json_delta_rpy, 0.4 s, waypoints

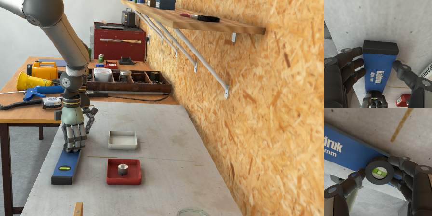R 425 -290 784, 0 0 -100, 17 -99 0, 48, tips 0 -30 144, 23 26 145, 0 35 146, -23 27 145. L 485 -134 773, -9 -27 -96, 94 -35 1, 54, tips 0 37 145, 23 -35 147, 0 -34 147, -23 -29 146. Base. Camera 147 -1470 1320, 45 84 -30, 89 -45 8

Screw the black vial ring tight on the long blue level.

{"right": {"position": {"x": 1.9, "y": -1.3, "z": -1.3}, "rotation": {"roll": 0.1, "pitch": 0.6, "yaw": -48.9}, "grip": 0.26, "thumb": {"thumb_x": 0.0, "thumb_y": 25.1, "thumb_z": -8.0}, "index": {"index_x": 0.0, "index_y": -8.6, "index_z": -1.0}, "middle": {"middle_x": 0.0, "middle_y": -23.0, "middle_z": -5.0}, "ring": {"ring_x": 0.0, "ring_y": -12.2, "ring_z": -2.0}}, "left": {"position": {"x": -0.2, "y": -0.7, "z": -3.4}, "rotation": {"roll": 0.6, "pitch": 0.7, "yaw": 0.0}, "grip": 0.30, "thumb": {"thumb_x": 0.0, "thumb_y": -5.6, "thumb_z": -0.2}, "index": {"index_x": 0.0, "index_y": 4.9, "index_z": -0.5}, "middle": {"middle_x": 0.0, "middle_y": 4.1, "middle_z": -0.3}, "ring": {"ring_x": 0.0, "ring_y": 0.6, "ring_z": -0.1}}, "base": {"forward": 0.1, "left": -0.1, "turn_left": 0.0}}
